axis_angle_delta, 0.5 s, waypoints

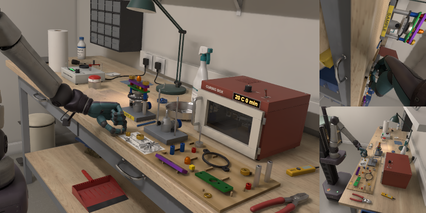R 474 -14 19, 22 -86 -46, 97 24 0, 0, tips 17 38 107, 19 52 109, 6 45 62, -10 43 55, -22 41 51. Base. Camera -73 -907 456, 58 75 -31, 80 -59 7

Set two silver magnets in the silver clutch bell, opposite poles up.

position: 0.9 0.5 1.1; rotation: 0.97 0.23 -0.01 18.5; thumb: 0.1 0.5 -0.2; index: 0.1 -0.5 -0.3; middle: 0.0 -0.1 0.1; ring: 0.0 0.0 0.0; little: 0.1 -0.1 0.1
base: 0.1 0.0 0.0
